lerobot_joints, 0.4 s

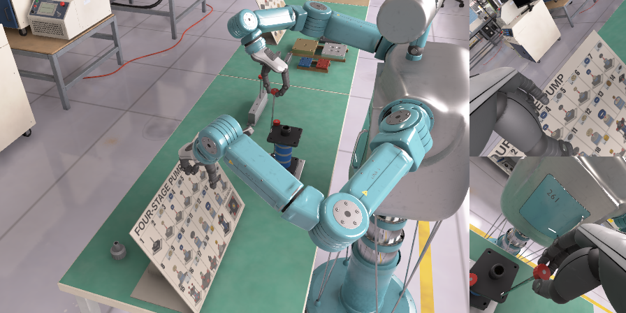R joints 108 7 -89 63 136 -109 -105, 423 -27 1143, -1 2 -100, -98 18 1, 17, tips 15 33 124, 24 66 125, 6 63 124. L joints 65 70 -37 96 89 -77 2, 507 387 1108, -5 -13 -99, -94 34 0, 44, tips 15 -6 124, 15 -87 125, 6 -44 74. Torso joints 336. Base. Camera 191 1106 1783, 24 -75 -62, -95 -30 0
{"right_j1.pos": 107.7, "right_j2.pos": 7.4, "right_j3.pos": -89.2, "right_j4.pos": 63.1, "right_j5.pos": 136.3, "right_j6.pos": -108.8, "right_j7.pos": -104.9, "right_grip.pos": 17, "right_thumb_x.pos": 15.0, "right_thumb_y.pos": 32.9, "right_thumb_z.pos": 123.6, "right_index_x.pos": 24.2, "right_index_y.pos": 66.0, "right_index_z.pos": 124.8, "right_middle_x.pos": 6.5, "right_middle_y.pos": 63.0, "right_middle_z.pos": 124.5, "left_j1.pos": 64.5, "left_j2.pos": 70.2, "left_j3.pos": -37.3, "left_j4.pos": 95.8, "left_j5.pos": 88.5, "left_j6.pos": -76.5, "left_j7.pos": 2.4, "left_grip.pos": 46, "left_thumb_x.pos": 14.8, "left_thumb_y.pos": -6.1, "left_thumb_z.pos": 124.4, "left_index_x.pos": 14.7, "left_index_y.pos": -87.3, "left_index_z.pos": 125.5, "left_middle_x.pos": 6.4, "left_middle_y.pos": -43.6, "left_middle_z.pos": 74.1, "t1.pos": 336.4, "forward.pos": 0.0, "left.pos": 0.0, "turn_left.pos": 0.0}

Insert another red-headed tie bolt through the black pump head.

{"right_j1.pos": 107.5, "right_j2.pos": 5.4, "right_j3.pos": -89.2, "right_j4.pos": 62.5, "right_j5.pos": 135.7, "right_j6.pos": -109.6, "right_j7.pos": -107.0, "right_grip.pos": 2, "right_thumb_x.pos": 16.2, "right_thumb_y.pos": 46.0, "right_thumb_z.pos": 119.4, "right_index_x.pos": 22.9, "right_index_y.pos": 59.6, "right_index_z.pos": 123.0, "right_middle_x.pos": 6.4, "right_middle_y.pos": 58.2, "right_middle_z.pos": 122.8, "left_j1.pos": 64.3, "left_j2.pos": 70.3, "left_j3.pos": -37.3, "left_j4.pos": 95.9, "left_j5.pos": 88.6, "left_j6.pos": -76.3, "left_j7.pos": 2.3, "left_grip.pos": 46, "left_thumb_x.pos": 14.8, "left_thumb_y.pos": -6.2, "left_thumb_z.pos": 124.4, "left_index_x.pos": 14.7, "left_index_y.pos": -87.5, "left_index_z.pos": 125.5, "left_middle_x.pos": 6.4, "left_middle_y.pos": -43.4, "left_middle_z.pos": 73.7, "t1.pos": 336.8, "forward.pos": 0.0, "left.pos": 0.0, "turn_left.pos": 0.0}
